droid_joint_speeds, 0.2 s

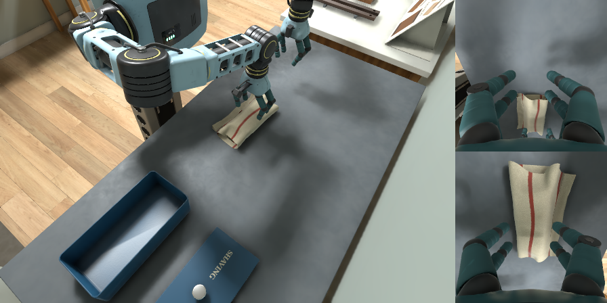R joints 105 18 -104 104 -79 77 85, 399 -1 86, 0 0 -100, -100 4 0, 65, tips 18 -41 131, 19 41 131, -19 41 131, -19 -40 131. L joints 98 66 -89 125 -83 95 58, 385 228 131, 0 0 -100, 100 -3 0, 47, tips 18 32 131, 19 -31 131, -19 -32 131, -19 32 131. Torso joints 659. Base. Camera 697 -521 718, -33 45 -83, 79 61 1

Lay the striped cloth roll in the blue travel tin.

[-0.03, -0.01, -0.02, 0.01, -0.03, -0.03, 0.03, 0.35, 0.000, -0.019, 0.000, 0.000, 0.024, 0.000, 0.000, 0.024, 0.000, 0.000, -0.019, 0.000, 0.00, 0.00, 0.00, 0.00, 0.00, 0.00, 0.00, 0.58, 0.000, 0.000, 0.000, 0.000, 0.000, 0.000, 0.000, 0.000, 0.000, 0.000, 0.000, 0.000, 0.000, 0.000, 0.000, 0.00]
